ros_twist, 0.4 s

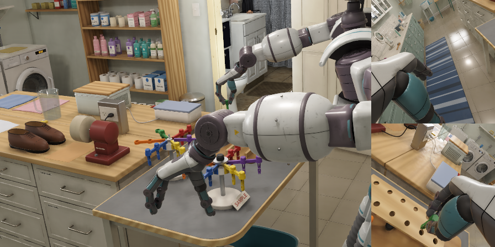R 653 -650 191, -1 0 -100, 99 -16 -1, 10, tips 22 43 152, 33 71 154, 8 76 154. L 423 600 335, 0 0 -100, -100 0 0, 119, tips 21 14 152, 30 -130 154, 6 -130 154. Base. Camera 2 1582 952, 35 -87 -35, -94 -33 -9

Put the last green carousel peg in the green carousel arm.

right_twist: {linear: {x: 0.164, y: 0.236, z: 0.053}, angular: {x: 0.00, y: 0.00, z: 0.39}}
right_gripper: {position: 0.000}
right_thumb: {thumb_x: 0.000, thumb_y: 0.000, thumb_z: 0.000}
right_index: {index_x: 0.000, index_y: 0.000, index_z: 0.000}
right_middle: {middle_x: 0.000, middle_y: 0.000, middle_z: 0.000}
left_twist: {linear: {x: 0.000, y: 0.000, z: 0.000}, angular: {x: 0.00, y: 0.00, z: 0.00}}
left_gripper: {position: 0.119}
left_thumb: {thumb_x: 0.000, thumb_y: 0.000, thumb_z: 0.000}
left_index: {index_x: 0.000, index_y: 0.000, index_z: 0.000}
left_middle: {middle_x: 0.000, middle_y: 0.000, middle_z: 0.000}
cmd_vel: {linear: {x: 0.000, y: 0.000}, angular: {z: 0.000}}
